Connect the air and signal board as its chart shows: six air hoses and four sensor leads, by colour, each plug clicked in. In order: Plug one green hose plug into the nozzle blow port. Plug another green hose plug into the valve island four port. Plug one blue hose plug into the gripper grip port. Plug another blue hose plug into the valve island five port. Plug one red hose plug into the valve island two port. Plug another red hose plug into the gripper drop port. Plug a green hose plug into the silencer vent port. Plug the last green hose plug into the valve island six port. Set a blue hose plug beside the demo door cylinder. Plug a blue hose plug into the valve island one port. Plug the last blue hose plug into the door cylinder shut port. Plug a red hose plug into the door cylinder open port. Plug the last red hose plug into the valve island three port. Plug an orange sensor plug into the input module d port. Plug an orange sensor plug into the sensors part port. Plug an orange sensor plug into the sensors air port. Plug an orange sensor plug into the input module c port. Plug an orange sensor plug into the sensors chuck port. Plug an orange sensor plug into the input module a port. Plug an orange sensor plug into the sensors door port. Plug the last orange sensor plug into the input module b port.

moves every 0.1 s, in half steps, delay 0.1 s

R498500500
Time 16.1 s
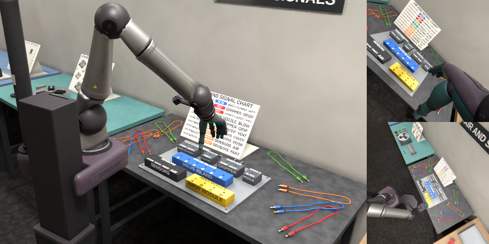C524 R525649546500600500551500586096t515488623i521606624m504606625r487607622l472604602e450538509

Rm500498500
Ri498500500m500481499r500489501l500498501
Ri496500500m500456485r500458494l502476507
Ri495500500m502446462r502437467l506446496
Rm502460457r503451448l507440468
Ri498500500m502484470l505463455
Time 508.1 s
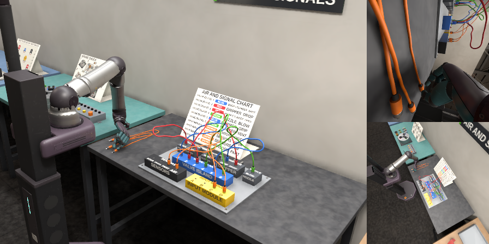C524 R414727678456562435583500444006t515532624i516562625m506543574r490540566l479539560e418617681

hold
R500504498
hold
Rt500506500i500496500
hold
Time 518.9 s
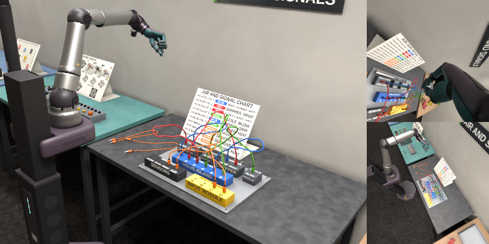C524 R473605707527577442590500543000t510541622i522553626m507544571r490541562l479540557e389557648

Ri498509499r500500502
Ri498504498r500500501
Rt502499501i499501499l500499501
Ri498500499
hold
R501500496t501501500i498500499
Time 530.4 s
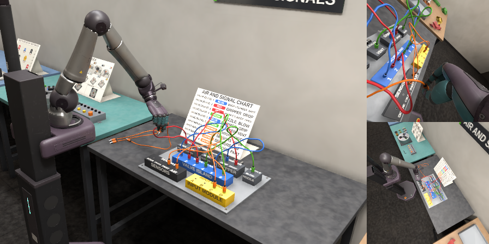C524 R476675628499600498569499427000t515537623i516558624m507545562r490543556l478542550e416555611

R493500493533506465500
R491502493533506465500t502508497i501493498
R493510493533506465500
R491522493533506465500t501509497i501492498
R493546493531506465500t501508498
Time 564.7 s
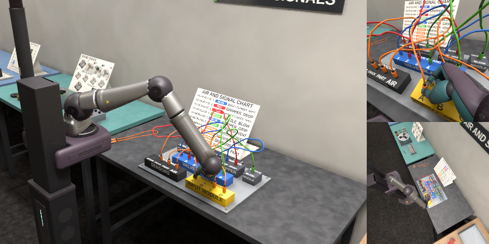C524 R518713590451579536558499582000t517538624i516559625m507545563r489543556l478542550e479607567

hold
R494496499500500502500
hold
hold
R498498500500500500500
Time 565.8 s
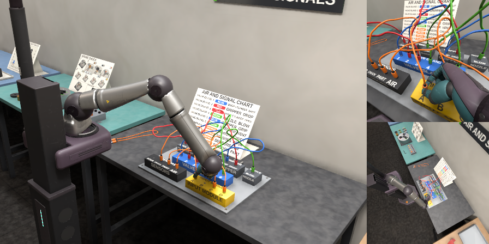C524 R518713590451579536558499582000t516538624i516559625m507545563r489543556l478542550e479606568

Rt499490501i499506500m500499507r500499505l501497508
Rt499490500i498507500m499500506
Rt499491501i498507501m499501503r500500502l500499505
Rt500497500i499503500m500500502l500500504
Ri499500500m500500502r500500502l501500503
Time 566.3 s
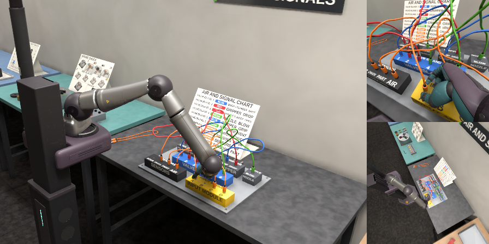C524 R518713590450579536558500582013t515527624i515566625m506544572r490541563l478539559e479606568

R498492498t500501500i500499500r500500502
R505476493500500502500
R512452488m500500501r500499501
R520422483
R520396483l500499499
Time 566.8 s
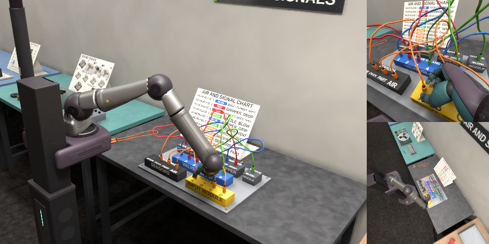C524 R519710590450579536558500582013t515527624i515567626m506544574r490541566l479539562e478604568

R514376488e470430505
R505368495502502500500l500500498e460418506
R494368501501508496500e451408508
R485386508502514490500e443404509
R474422518502524484500
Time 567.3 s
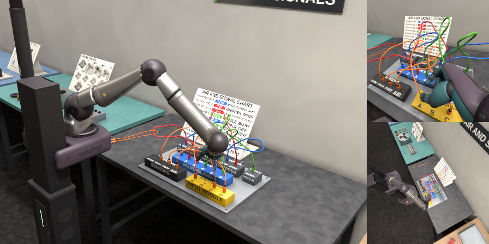C524 R522685587451579537559499581013t515527624i515567626m506544574r490540566l479539560e471589570

R464456528503532479500
R455482535500536476500
R449492538500538474500
R446496543498538474500
R444496545498538474500
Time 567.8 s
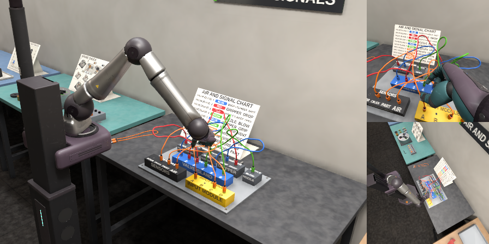C524 R516675594473585546574488566013t515527624i515567626m506544574r490540566l479539560e458571572

R442498547496538472500
R441498550494538473500
R439500552492538473500
R437500554490538475500
R436500556488538476500
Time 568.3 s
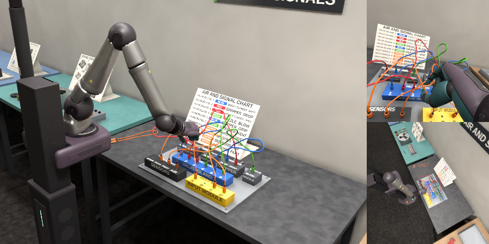C524 R506675604503588547586474544013t515527624i515567626m506544574r490540566l479539560e444560575

R438500556486536476500
R439500554486534478500
R446500547485532482500
R453500539486528486500
R462500532488522488500
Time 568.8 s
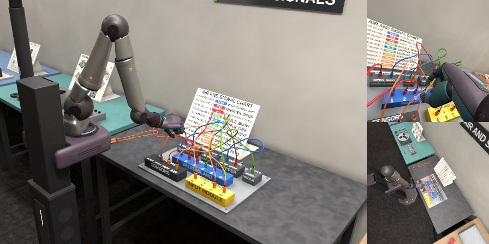C524 R495675616529589535589462524013t515527624i515567626m506544574r490540566l479539560e437555586

R471500523491518491500
R480500515493512493500
R489500508
hold
hold
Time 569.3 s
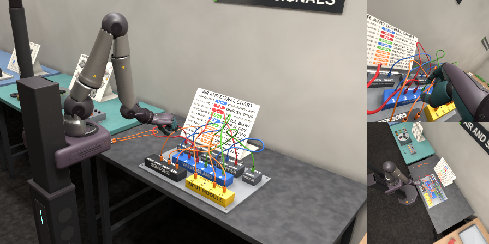C524 R489675621538589525589458516013t515527624i515567626m506544574r490540566l479539560e436555595

hold
hold
hold
hold
R502500498
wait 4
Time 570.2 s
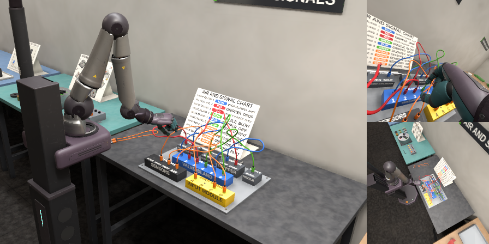C524 R489675621538589524589457516013t515527624i515567626m506544574r490540566l479539560e436555595

B500507500
B500521500
B500536500
B500547500
B500552500
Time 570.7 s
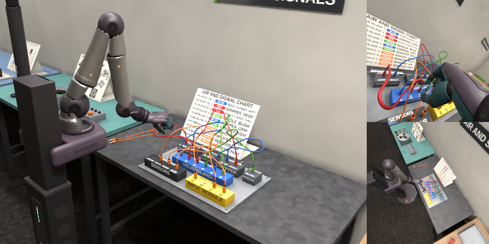C524 R482675628538589525589458516013t515527624i515567626m506544574r490540566l479539560e430555600

B500549500
B500538500
R503500493 B500522500
hold
hold
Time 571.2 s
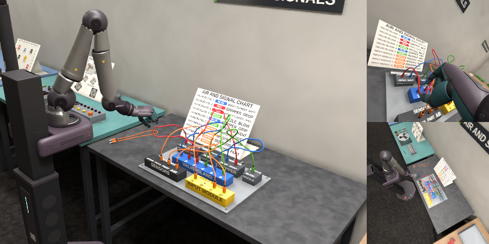C524 R466675642539589524589457516013t515527624i515567626m506544574r490540566l479539560e414555616

hold
hold
R494498503500500500500
hold
hold
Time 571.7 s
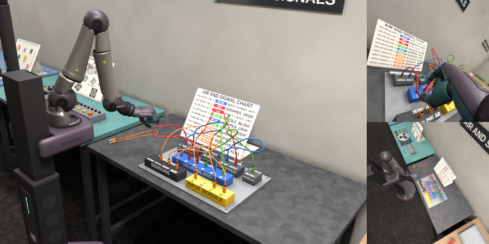C524 R467675641538589524589457516013t515527624i515567626m506544574r490540566l479539560e414555615

hold
R489500510497506496500
R477498524493512495500
R462498540487520492500
R451498552480528491500
R442500559476532491500
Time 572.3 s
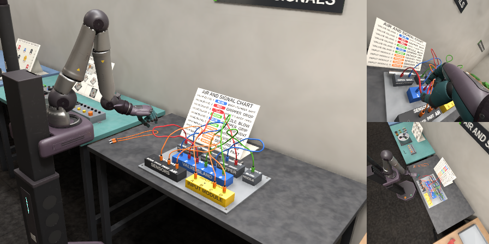C524 R464675645542589519589456512013t515527624i515567626m506544574r490540566l479539560e413555620

R435502565475536494500
R431502567473538498500
R430502569472540502500
R430502571473540508500
R430502573474540512500
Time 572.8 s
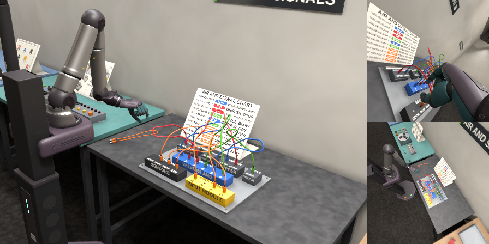C524 R452675657547588492588453497013t515527624i515567626m506544574r490540566l479539560e405557639

R432502571474540516500e500530555
R436500569475540520500
R439504566477540522500
R441508564482540525500
R443516561484540527500
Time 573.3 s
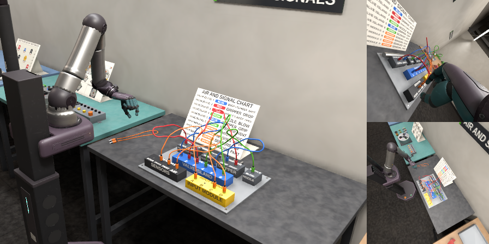C524 R438675672531588464590460480013t515527624i515567626m506544574r490540566l479539560e405563650

R446526559486540526500
R450536556488540526500
R452546556490540528500
R455550551492538529500
R459552549494540529500
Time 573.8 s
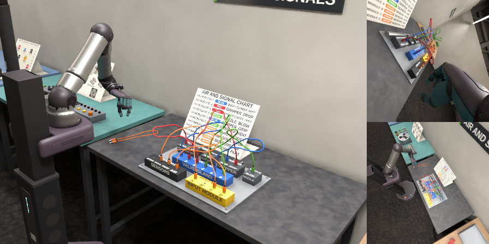C524 R425681684501587450586474457013t515527624i515567626m506544574r490540566l479539560e409576663

R462552544496540529500
R464554540498540527500
R465560536500540526500
R469566533500540526500
R476578528502540526500
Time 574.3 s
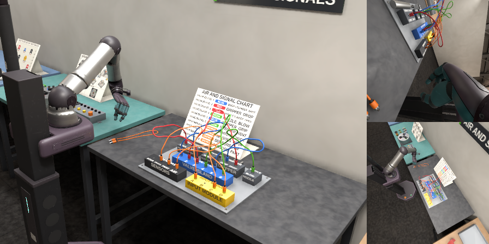C524 R416693695469582452574489434013t515527624i515567626m506544574r490540566l479539560e416592672

R483590519502536524500
R489594510503526518500
R494590503502516510500
R498574500
R500556498
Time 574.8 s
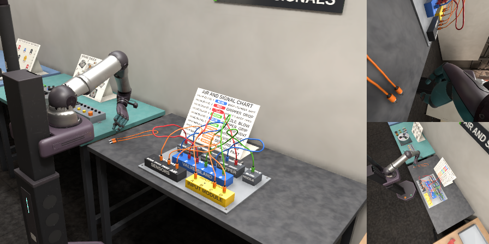C524 R411711699447576462558499419013t515527624i515567626m506544574r490540566l479539560e423610676

R499534496
R501516496
hold
hold
hold
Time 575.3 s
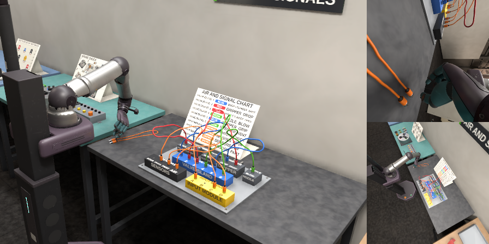C524 R411718699447576463557500418013t515527624i515567626m506544574r490540566l479539560e423616677

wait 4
R500508502497500507500
R501518506492500513500
R501528508489502518500
R501532508487502520500
R499530504
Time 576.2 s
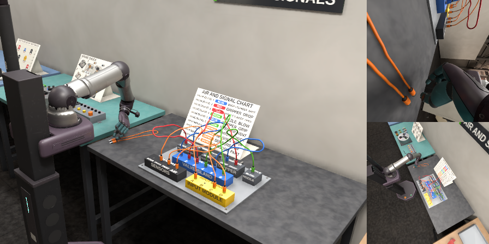C524 R411721701441570460557500418013t515527624i515567626m506544574r490540566l479539560e423621678

R498526500495500509500
R500520498
R500514498
R497510492
R490506487e494494503
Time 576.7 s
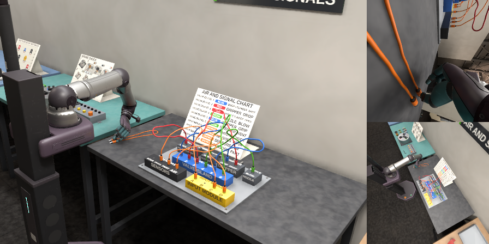C524 R411726701437565457556500417013t515527624i515567626m506544574r490540566l479539560e423631679

R487506482e498494502
R485504480
R494506485
R502506490
R512508498
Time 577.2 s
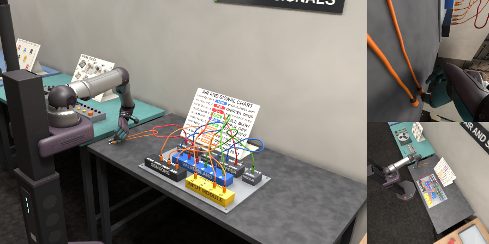C524 R409728698437565458556500417013t514527624i515567626m506544574r490540566l479539560e423629679

R516508502
R515508504t504502500
R509508503
Rt501501500
hold
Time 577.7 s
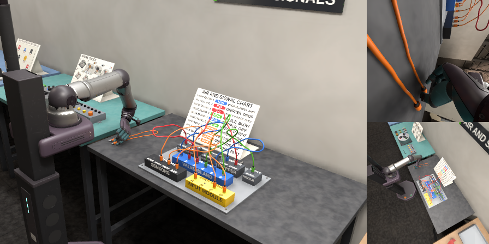C524 R411729699437565458556500417013t516527625i515567626m506544574r490540566l479539560e423632679

Rt499500500
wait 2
R498498500500494500500
R496500503500488500500
R493500505500484500500
R493500505500486500500
